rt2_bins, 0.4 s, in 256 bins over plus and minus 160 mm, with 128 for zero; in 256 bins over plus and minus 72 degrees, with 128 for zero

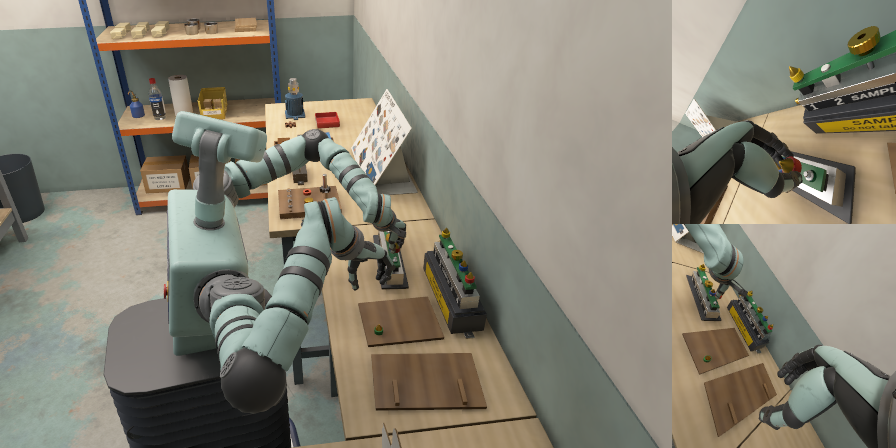R 348 -273 335, 0 0 -100, 98 17 0, 42, tips 13 12 105, 18 66 105, 3 67 105. L 555 80 127, 0 0 -100, -76 -65 0, 16, tips 13 -25 104, 18 -55 106, 3 -54 105. Base. Camera 76 -1029 1002, 22 80 -55, 96 -27 -1

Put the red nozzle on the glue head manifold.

0 128 128 128 128 128 128 121 128 128 128 128 128 128 128 128 128 128 127 126 128 128 129 249 128 129 129 128 127 129 128 128 128 128 128 128
